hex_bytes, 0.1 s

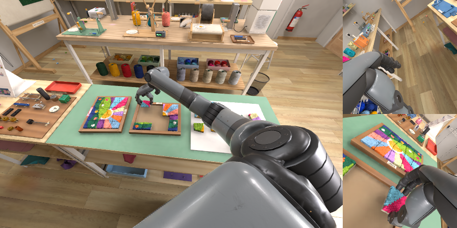R -158 571 564, 1 100 0, -99 1 10, 48, tips 17 15 124, 27 80 125, 6 78 125, -13 42 57. L -632 323 46, 0 100 -1, 99 1 15, 96, tips 17 13 122, 29 -106 123, 6 -107 125, -18 -107 121. Base. Head -31 50. Camera 631, 0 77 64, 100 0 0

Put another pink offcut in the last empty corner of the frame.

7FF85881680780578EA91800800800800800800800800800800800800800800800800800800000800800800800800800800800800800800800800800800800800
